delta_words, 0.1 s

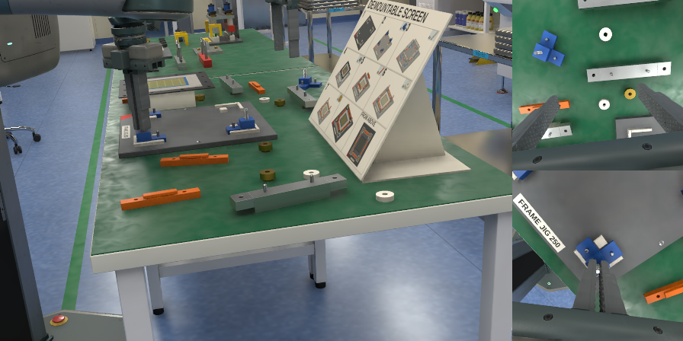R -263 330 1289, 0 100 0, 82 0 -57, 6. L 60 255 1669, 0 100 0, 24 0 -97, 128. Base. Camera 385, -2 33 94, 100 7 0

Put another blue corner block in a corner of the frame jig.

R left 1 down 1 near 1 tipaway 0 open 20 L right 0
